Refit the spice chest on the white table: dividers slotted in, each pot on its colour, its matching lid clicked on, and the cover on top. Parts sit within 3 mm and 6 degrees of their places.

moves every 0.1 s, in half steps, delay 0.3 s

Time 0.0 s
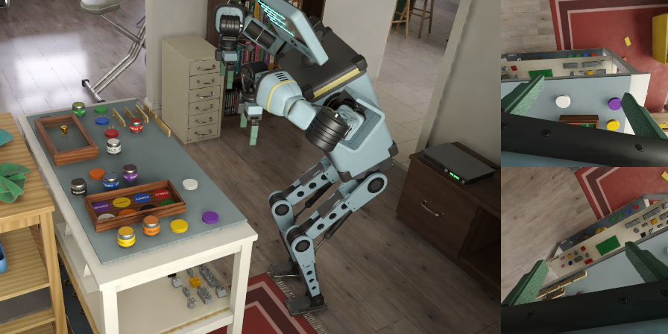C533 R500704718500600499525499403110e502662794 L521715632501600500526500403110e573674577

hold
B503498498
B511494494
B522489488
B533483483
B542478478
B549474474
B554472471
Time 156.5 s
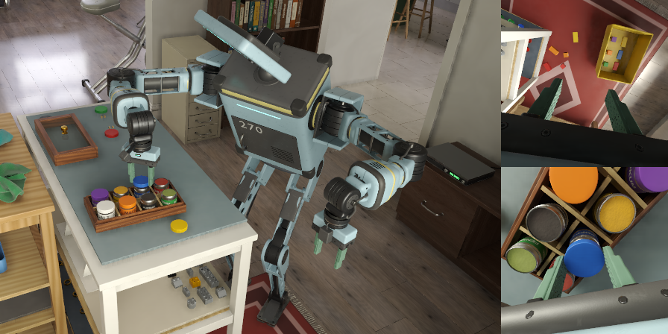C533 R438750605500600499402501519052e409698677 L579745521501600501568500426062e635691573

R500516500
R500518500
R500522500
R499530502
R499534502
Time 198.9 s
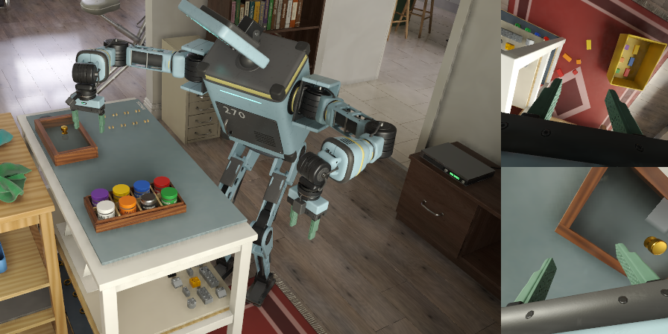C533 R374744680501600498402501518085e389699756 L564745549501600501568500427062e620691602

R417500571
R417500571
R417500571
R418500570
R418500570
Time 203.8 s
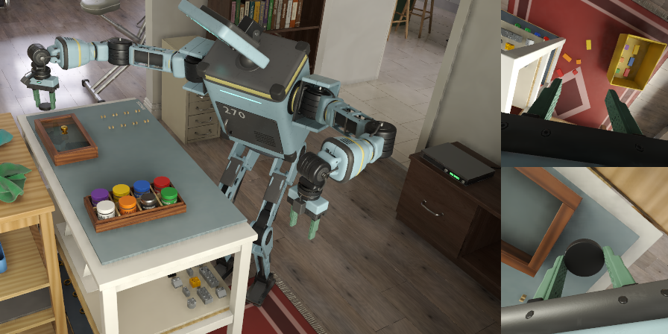C533 R327747721501600499402501518051e391700762 L564745549501600501568500427062e620691602

R573502418
R575502419
R575500419
R572500420e491500469
R572500420e490496462
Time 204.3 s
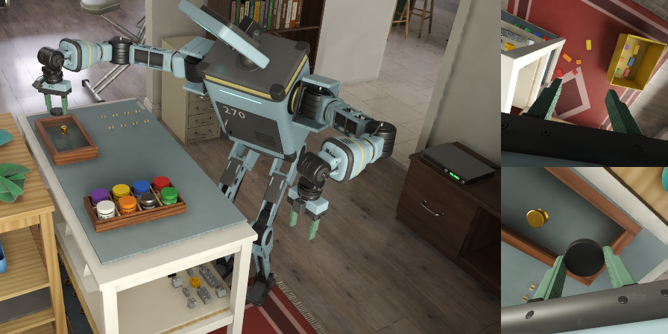C533 R346744699501600499402501518051e391701760 L564745549501600501568500427062e620691602

R572500420
R572500420
R574500421
R575500419
R573500418497500501500
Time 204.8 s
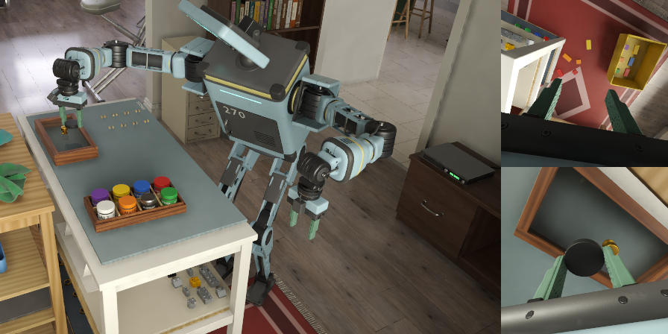C533 R366744677501600499402501518051e388701748 L564745549501600501568500427062e620691602

R572500420e499500432
R572500420e503498422
R572498420e507502418
R574500421e512504418
R574500421e516498419
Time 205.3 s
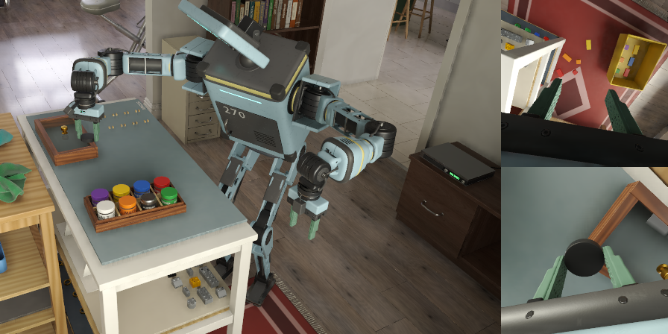C533 R386744655501600499402501518051e387702729 L564745549501600501568500427062e620691602

R574502421
R572498420
R572500420
R574500421
R574500421
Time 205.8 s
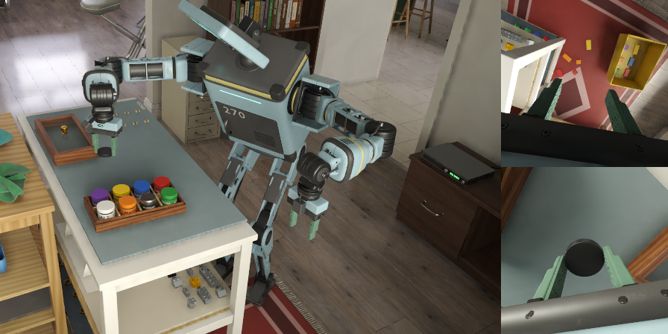C533 R406744633501600499402501518051e393702706 L564745549501600501568500427062e620691602

R572500420
R572500420
R572500420
R569500425
R563500431
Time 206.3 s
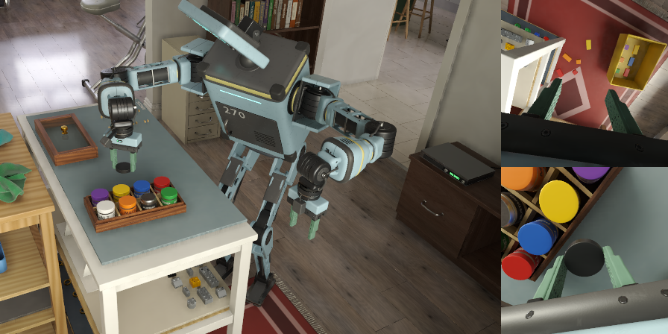C533 R426744611501600499402501518051e407702683 L564745549501600501568500427062e620691602

R553500443
R541500455
R528502470
R516504482
hold
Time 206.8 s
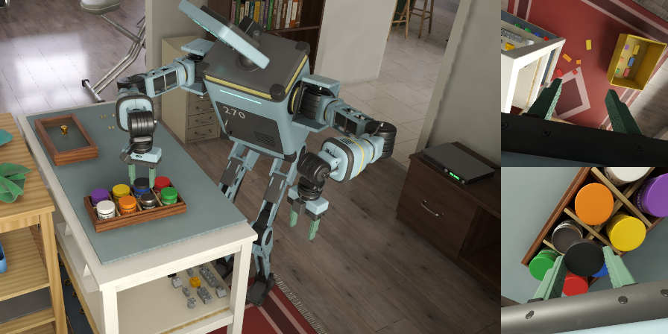C533 R443744593501600499402502518051e425700666 L564745549501600501568500427062e620691602

R501502498
hold
hold
R499506502
R501514503
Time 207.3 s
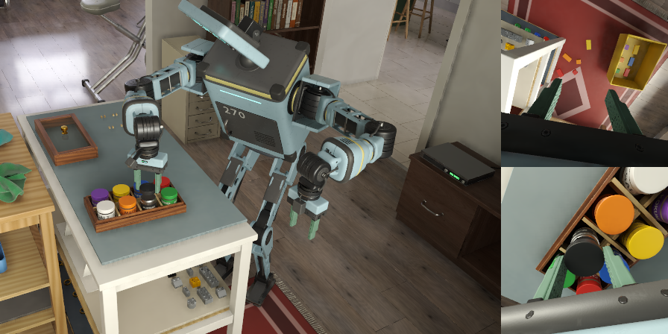C533 R446744590501600499402502518051e428700664 L564745549501600501568500427062e620691602

R501518503
R502516501499500502500
R500516500
R500518500
R499516502
